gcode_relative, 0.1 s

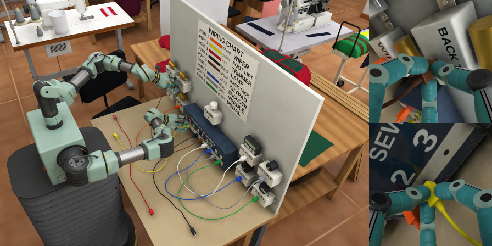R 673 21 79, 81 -5 -59, -59 -7 -80, 8, tips 0 -9 144, 13 6 144, -13 3 143. L 708 196 230, 78 0 -62, 62 8 78, 9, tips 0 10 147, 14 -3 144, -11 -8 143. Base. Camera -11 -1082 1287, 39 63 -68, 86 -51 2

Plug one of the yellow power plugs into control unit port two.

T1 G91 G1 X0.3 Y-1.2 Z-0.2 A-0.1 B-0.5 C0.0 S0.0
T1 M100 (thumb) 0.0 -2.7 0.8
T2 G91 G1 X-0.2 Y-1.1 Z-0.3 A0.0 B-0.3 C0.2 S0.0
